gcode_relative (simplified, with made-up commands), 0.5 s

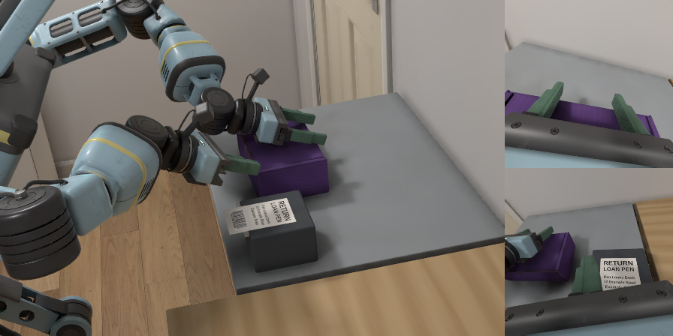R 575 -177 146, 83 25 -50, 29 -96 0, 0. L 717 38 86, 93 7 -37, 8 -100 1, 80. Base. Camera 528 -1371 854, 4 86 -51, 99 -10 -11

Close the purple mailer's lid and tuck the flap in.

T1 G91 G1 X0.2 Y-0.2 Z-0.6 A0.0 B0.0 C0.0 S0.1
T2 G91 G1 X24.9 Y26.3 Z-0.8 A0.2 B0.0 C3.3 S79.9
M100 (base) -27.9 15.9 -3.3
